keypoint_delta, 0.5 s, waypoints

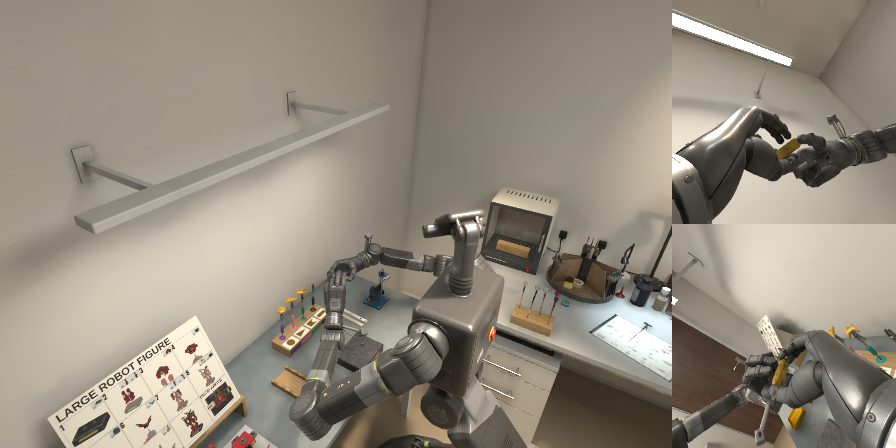R 27 901 1221, -12 0 -99, -99 2 12, 43, tips 15 19 124, 23 76 125, 6 78 125, -10 42 58, -22 41 53. L 24 902 1209, 8 0 100, 0 100 0, 28, tips 15 -25 124, 23 -69 125, 7 -69 126, -10 -41 63, -21 -39 57. Base. Camera 1961, 0 48 87, 100 0 0

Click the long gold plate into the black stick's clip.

R500500500485500502515500498t500505499i500498500m500496499r500500500l500500500 L498500476500505500500496500t500500500i500500500m500500500r500500502l500500502 B500500500
